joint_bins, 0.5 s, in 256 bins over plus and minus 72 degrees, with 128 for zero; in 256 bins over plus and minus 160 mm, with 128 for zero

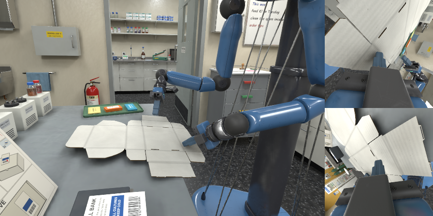R joints 16 -4 105 41 -95 11, 449 -172 838, 24 61 -76, -27 -71 -66, 0. L joints -1 -30 110 51 -51 18, 353 76 791, 53 -62 -59, 38 -44 81, 0. Torso joints 682. Base. Camera 562 738 1152, -15 -94 -30, -99 15 2

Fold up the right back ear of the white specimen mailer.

144 150 87 167 141 111 0 128 129 124 130 130 125 1 128 128 128 128
